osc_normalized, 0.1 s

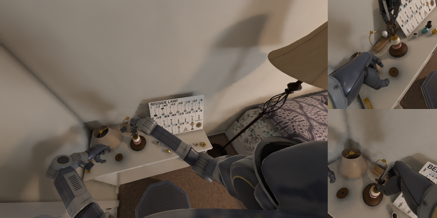R 480 99 207, -3 35 -94, 98 17 3, 9, tips 15 31 124, 15 64 125, 7 45 63, -10 43 56, -22 42 51. L 383 272 142, -8 -19 -98, -91 42 0, 26, tips 15 -18 124, 15 -76 126, 6 -44 74, -10 -40 66, -21 -39 60. Base. Camera 108 -16 832, 62 -15 -77, -23 -97 0

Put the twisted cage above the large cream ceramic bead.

[0.000, -0.002, -0.031, 0.000, 0.000, 0.000, 1.00, 0.000, 0.000, 0.000, 0.000, 0.000, 0.000, 0.000, 0.000, 0.000, 0.000, 0.000, 0.000, 0.000, 0.000, 0.000, 0.000, 0.000, 0.000, 0.000, 0.000, 0.000, 0.45, 0.000, 0.000, 0.000, 0.000, 0.000, 0.000, 0.000, 0.000, 0.000, 0.000, 0.000, 0.000, 0.000, 0.000, 0.000, 0.000, 0.000, 0.000]
